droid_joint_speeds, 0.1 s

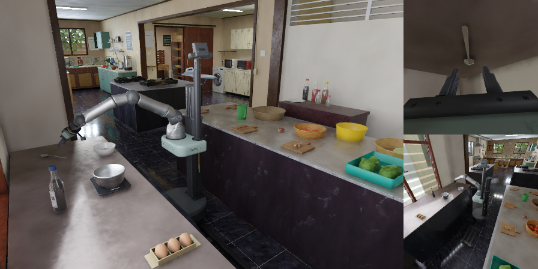R joints -4 54 -15 63 -29 31 -120, 825 -137 106, 53 -45 -72, 65 76 0, 44. Torso joints 435. Base. Camera 991 1729 712, -54 -78 -32, -82 57 0

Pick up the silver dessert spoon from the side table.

[0.18, 0.32, 0.09, -0.39, 0.03, 0.02, -0.10, 0.60, 0.000, 0.000, 0.000, 0.00]
